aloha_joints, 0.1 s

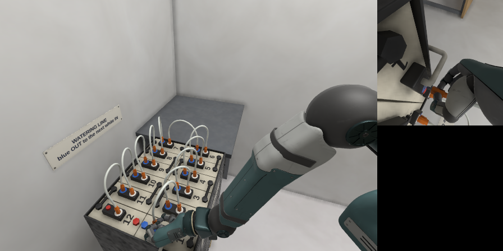R joints -74 65 96 -49 -75, 278 651 910, 75 50 -44, -56 82 -3, 2, tips 17 33 108, 18 56 110, 6 45 63. Torso joints 744. Base. Camera -50 584 1479, 83 -13 -54, -16 -99 -1
[-1.289, 1.126, 1.670, -0.847, -1.311, 0.02, 0.017, 0.033, 0.108, 0.018, 0.056, 0.110, 0.006, 0.045, 0.063, 0.744, 0.000, 0.000, 0.000]

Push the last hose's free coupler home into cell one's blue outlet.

[-1.289, 1.137, 1.663, -0.851, -1.311, 0.00, 0.019, 0.057, 0.089, 0.025, 0.028, 0.084, 0.006, 0.044, 0.063, 0.744, 0.000, 0.000, 0.000]
